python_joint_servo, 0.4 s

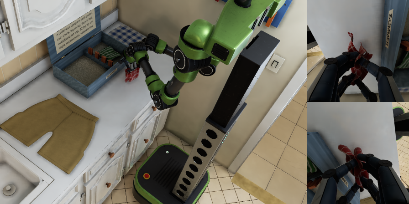R joints -23 2 103 158 73 39, 504 -78 131, -2 4 -100, -97 26 3, 0, tips 0 -7 142, 12 7 144, -12 9 144. L joints -26 7 96 -5 -65 -162, 522 -6 130, -5 -10 -99, 98 -20 -3, 0, tips 0 6 142, 12 -7 144, -12 -7 145. Torso joints 817. Base. Camera -259 1169 1539, 28 -58 -77, -79 -59 15
right.servo_j([-0.404, 0.032, 1.791, 2.750, 1.276, 0.685])
right.gripper.move(0.000)
right.move_thumb(0.000, -0.007, 0.142)
right.move_index(0.012, 0.007, 0.144)
right.move_middle(-0.012, 0.009, 0.144)
left.servo_j([-0.460, 0.128, 1.669, -0.082, -1.127, -2.835])
left.gripper.move(0.000)
left.move_thumb(0.000, 0.006, 0.142)
left.move_index(0.012, -0.007, 0.144)
left.move_middle(-0.012, -0.007, 0.145)
torso.move(0.817)
base.move(0.000, 0.000, 0.000)

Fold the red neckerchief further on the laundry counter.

right.servo_j([-0.396, 0.041, 1.763, 2.750, 1.254, 0.686])
right.move_thumb(0.000, 0.007, 0.134)
right.move_index(0.012, -0.004, 0.139)
right.move_middle(-0.012, -0.004, 0.139)
left.servo_j([-0.459, 0.140, 1.638, -0.086, -1.108, -2.835])
left.gripper.move(0.001)
left.move_thumb(0.000, -0.009, 0.134)
left.move_index(0.012, 0.004, 0.139)
left.move_middle(-0.012, 0.005, 0.139)
